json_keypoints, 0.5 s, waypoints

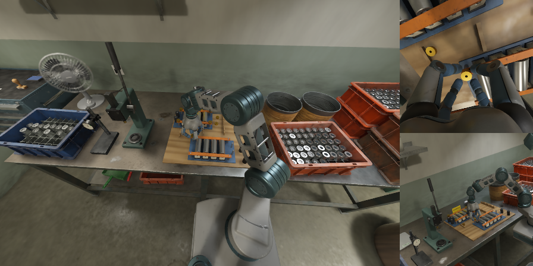R 528 253 903, 0 0 -100, -91 -42 0, 32, tips 0 -26 158, 25 0 157, 0 26 158, -25 0 158. Base. Head 4 50. Camera 16 169 1542, 64 5 -77, 8 -100 0
{"arm": {"points": [527.6, 252.6, 1022.6, 551.4, 263.8, 902.6, 503.8, 241.5, 902.6], "thumb": [0.0, -25.8, 157.7], "index": [25.4, 0.0, 157.5], "middle": [0.0, 25.7, 157.7], "ring": [-25.4, 0.0, 157.7]}, "base": [0.0, 0.0, 0.000], "head": [0.078, 0.880]}

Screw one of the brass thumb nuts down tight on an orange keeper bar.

{"arm": {"points": [527.7, 252.7, 1022.4, 540.3, 248.2, 902.4, 515.2, 257.3, 902.4], "thumb": [0.0, -18.7, 157.6], "index": [16.9, 0.0, 157.5], "middle": [0.0, 19.0, 157.6], "ring": [-16.9, 0.0, 157.4]}}
